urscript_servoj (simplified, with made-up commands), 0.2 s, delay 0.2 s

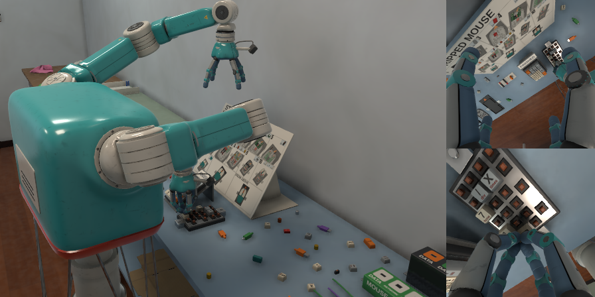R joints 95 9 -100 98 -93 63 113, 306 49 43, 2 0 -100, -100 9 -2, 3, tips 0 -9 123, 9 0 122, 0 8 122, -8 0 122. L joints 110 39 -72 65 -71 106 -37, 511 127 406, 0 0 -100, 0 -100 0, 126, tips 0 73 123, 73 0 123, 0 -73 123, -73 0 123. Torso joints 438. Base. Camera -262 -961 702, 54 76 -37, 82 -57 1
right: servoj([1.6650, 0.1631, -1.7454, 1.7064, -1.6307, 1.1014, 1.9648])
right: rq_move(249)
right: set_thumb([0.000, -0.009, 0.123])
right: set_index([0.009, 0.000, 0.122])
right: set_middle([0.000, 0.008, 0.122])
right: set_ring([-0.008, 0.000, 0.122])
left: servoj([1.9263, 0.6879, -1.2580, 1.1427, -1.2429, 1.8570, -0.6450])
left: rq_move(0)
left: set_thumb([0.000, 0.073, 0.123])
left: set_index([0.073, 0.000, 0.123])
left: set_middle([0.000, -0.073, 0.123])
left: set_ring([-0.073, 0.000, 0.123])
set_torso([0.438])
set_base([0.000, 0.000, 0.0000])

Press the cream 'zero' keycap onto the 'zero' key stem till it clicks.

right: servoj([1.6951, 0.2384, -1.7262, 1.7966, -1.6139, 1.1148, 1.9481])
right: rq_move(180)
right: set_thumb([0.000, -0.024, 0.123])
right: set_index([0.028, 0.000, 0.124])
right: set_middle([0.000, 0.028, 0.124])
right: set_ring([-0.030, 0.000, 0.124])
left: servoj([1.9297, 0.6865, -1.2574, 1.1411, -1.2421, 1.8593, -0.6437])
set_base([0.000, 0.000, 0.0002])
